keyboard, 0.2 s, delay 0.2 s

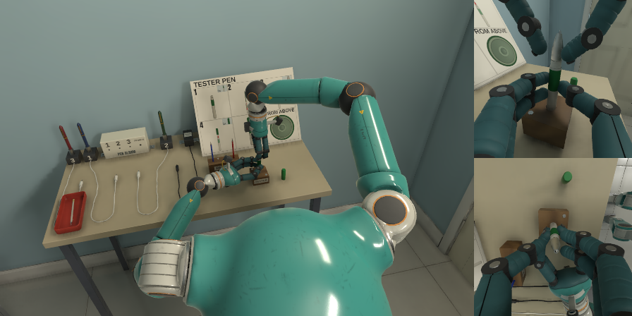R 34 738 950, 1 100 1, 27 0 -96, 18, tips 0 -18 145, 12 17 147, -12 17 147. L 27 792 946, 87 5 50, 50 0 -87, 8, tips 0 14 145, 12 -11 147, -12 -12 146. Base. Camera 863, -4 62 78, 100 6 0

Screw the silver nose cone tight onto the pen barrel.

R> a1 s1 q23 L> x8
